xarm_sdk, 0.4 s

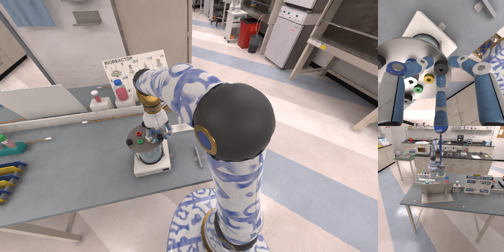R 417 175 205, -1 -1 -100, -98 -20 1, 29, tips 0 -22 146, 19 12 147, -20 11 147. Base. Head -12 48. Camera 17 135 690, 66 -14 -74, -21 -98 0
arm.set_servo_cartesian([417.3, 174.5, 204.5, 179.6, -0.3, -78.3])
arm.set_gripper_position(176)
arm.move_thumb(0.0, -22.5, 146.1)
arm.move_index(19.3, 11.7, 146.9)
arm.move_middle(-19.8, 11.5, 147.0)
base.move(0.0, 0.0, 0.0)
head.move(-12.0, 47.9)

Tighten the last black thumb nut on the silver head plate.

arm.set_servo_cartesian([417.2, 174.8, 204.5, 179.6, -0.3, -83.2])
arm.set_gripper_position(122)
arm.move_thumb(0.0, -18.5, 147.1)
arm.move_index(14.3, 8.7, 146.9)
arm.move_middle(-14.9, 8.5, 147.0)
